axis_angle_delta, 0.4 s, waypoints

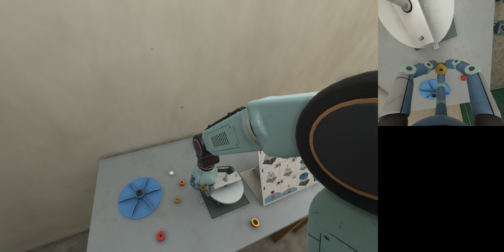R 372 103 159, 2 0 -100, -80 60 -1, 20, tips 0 -17 146, 16 9 146, -16 9 146. Base. Camera 58 200 721, 79 -9 -61, -12 -99 0

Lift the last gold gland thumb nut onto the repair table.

position: -4.1 6.7 -5.6; rotation: 0.02 0.00 -1.00 36.8; gripper: 0.4; thumb: 0.0 1.4 -0.7; index: -1.8 -1.0 -1.0; middle: 1.8 -1.0 -1.0
